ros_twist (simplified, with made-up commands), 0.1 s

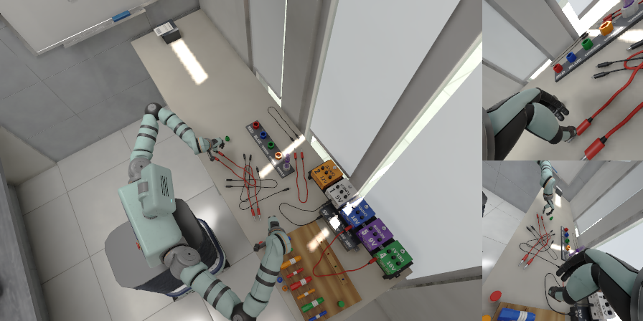R 480 -300 243, 0 0 -100, 49 87 0, 20, tips 13 23 104, 18 55 105, 3 56 105. L 495 231 61, 0 0 -100, -94 -35 0, 20, tips 13 -23 104, 18 -56 105, 3 -55 105. Base. Camera 315 -536 1509, 15 40 -90, 86 -51 -8

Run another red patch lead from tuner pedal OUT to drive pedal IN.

right_twist: {linear: {x: 0.000, y: 0.000, z: 0.000}, angular: {x: 0.00, y: 0.00, z: 0.00}}
right_gripper: {position: 0.020}
right_thumb: {thumb_x: 0.000, thumb_y: 0.000, thumb_z: 0.000}
right_index: {index_x: 0.000, index_y: 0.000, index_z: 0.000}
right_middle: {middle_x: 0.000, middle_y: 0.000, middle_z: 0.000}
left_twist: {linear: {x: 0.012, y: -0.016, z: -0.109}, angular: {x: 0.00, y: 0.00, z: 0.00}}
left_gripper: {position: 0.020}
left_thumb: {thumb_x: 0.000, thumb_y: 0.000, thumb_z: 0.000}
left_index: {index_x: 0.000, index_y: 0.000, index_z: 0.000}
left_middle: {middle_x: 0.000, middle_y: 0.000, middle_z: 0.000}
cmd_vel: {linear: {x: 0.000, y: 0.000}, angular: {z: 0.00}}
